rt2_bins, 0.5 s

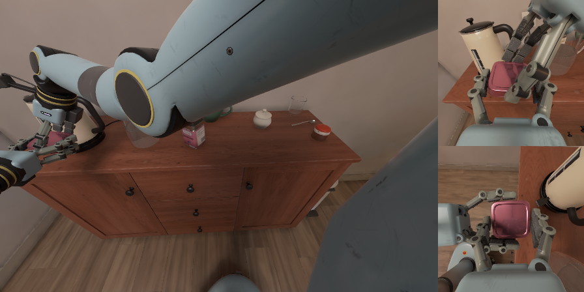R 702 11 959, 39 46 -80, 76 -65 0, 76. L 707 8 953, 77 -61 -19, -64 -74 -22, 80. Camera 128 -63 1221, 50 -56 -66, -75 -67 0

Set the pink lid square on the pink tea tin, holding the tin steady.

0 128 128 128 127 128 128 18 128 128 128 128 128 128 85
